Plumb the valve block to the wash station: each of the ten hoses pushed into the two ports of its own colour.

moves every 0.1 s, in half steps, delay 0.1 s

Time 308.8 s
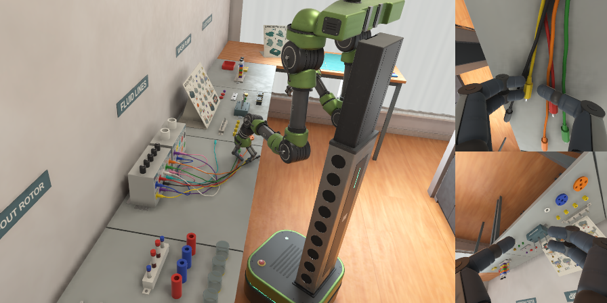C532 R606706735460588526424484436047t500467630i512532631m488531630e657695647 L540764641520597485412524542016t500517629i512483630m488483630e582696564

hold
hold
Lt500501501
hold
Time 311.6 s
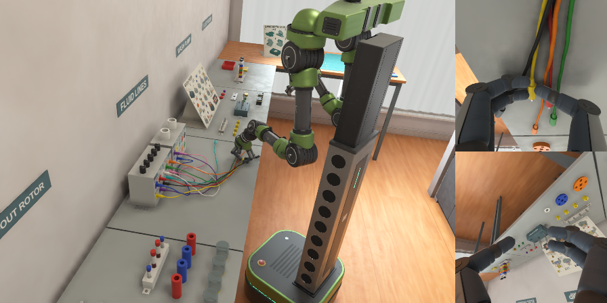C532 R606706735460588526424484436047t500467630i512532631m488531630e657695647 L538765643508599510408503540005t500513629i512490629m488491631e587693555

hold
Lt500494497i500504499m500506497
hold
hold
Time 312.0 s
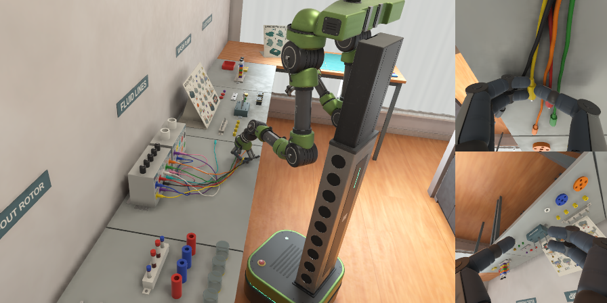C532 R606706735460588526424484436047t500467630i512532631m488531630e657695647 L538765643508599510408504540005t500512628i512491629m488491631e587693555

Lt500493496i500505498m500507496
hold
hold
Lt500492495i500507497m500508495
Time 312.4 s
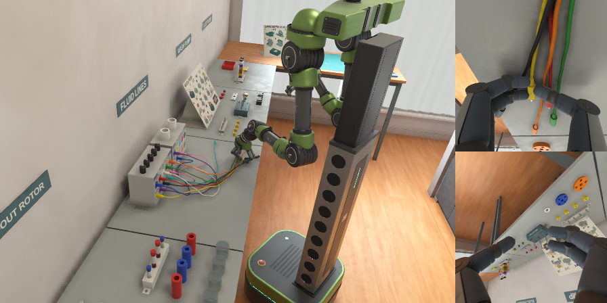C532 R606706735460588526424484436047t500467630i512532631m488531630e657695647 L538765643508599510408504540004t500512628i512490629m488491631e587693555

L500500500
Lt500491495m500509495
hold
Lt500493497i500506498m500508496
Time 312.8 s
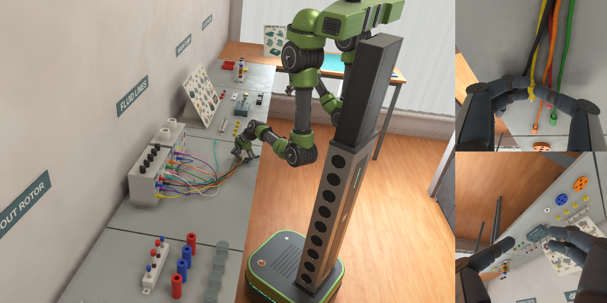C532 R606706735460588526424484436047t500467630i512532631m488531630e657695647 L538765643508599510408504540003t500511627i512491629m488491631e587693555

hold
Lt500497499i500503499m500505497
Lt500499500i500502500m500504498
hold
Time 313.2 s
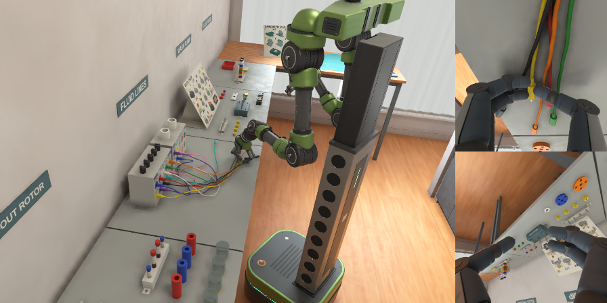C532 R606706735460588526424484436047t500467630i512532631m488531630e657695647 L538764643508599510408504540004t500512628i512491630m488490631e587693555

hold
Lt500499499i500499500m500501498
Lt500502500i500496501m500497499
Lt500504501i500494501m500494499
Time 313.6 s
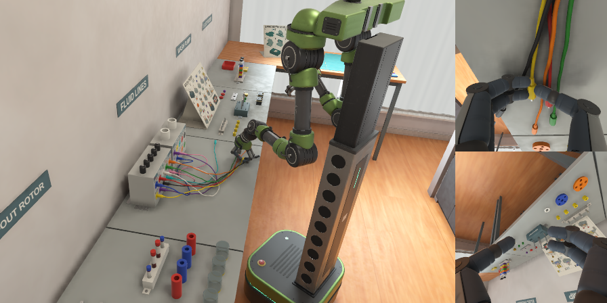C532 R606706735460588526424484436047t500467630i512532631m488531630e657695647 L538764643508599510408504540005t500513629i512491630m488490631e587693555

L502500499t500504501i500493501m500494500
Li500494501
L502500499499500498500i500494501m500498500
L499504498497500490500i500496502
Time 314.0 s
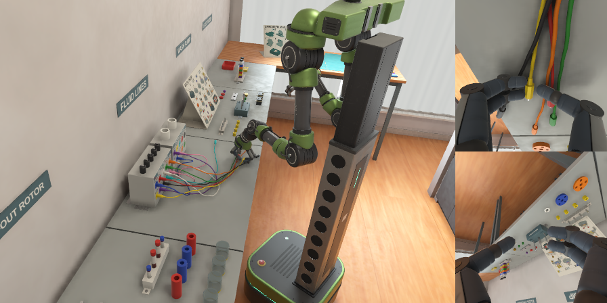C532 R606706735460588526424484436047t500467630i512532631m488531630e657695647 L538765643508599509408504540015t500517629i512485630m488484631e587693555

L499506498493500482500
L499504498495500484500
hold
L502504499
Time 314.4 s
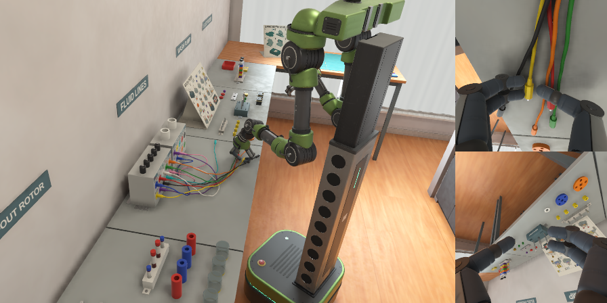C532 R606706735460588526424484436047t500467630i512532631m488531630e657695647 L538765643515599507409511539016t500516629i512483631m488484631e587694558

Lt500497501i500504500m500504500
Lt500496501i500505499m500505500
L502504499499500498500i500506499m500505500
Lt500496501i500506500m500502500
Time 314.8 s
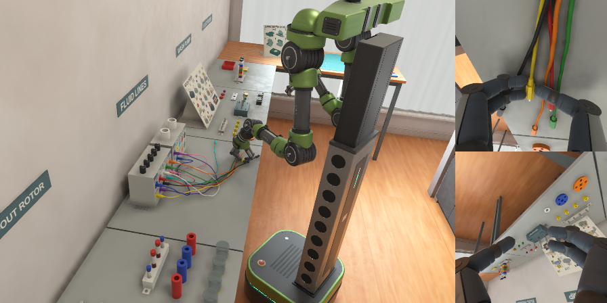C532 R606706735460588526424484436047t500467630i512532631m488531630e657695647 L538765643516598507409512539011t500513628i512485631m488486631e587694559

Lt500502501i500505500m500499500
Lt500501501i500501500m500501500
Lt500491495i500507496m500509496
Lt500483488i500514491m500516491
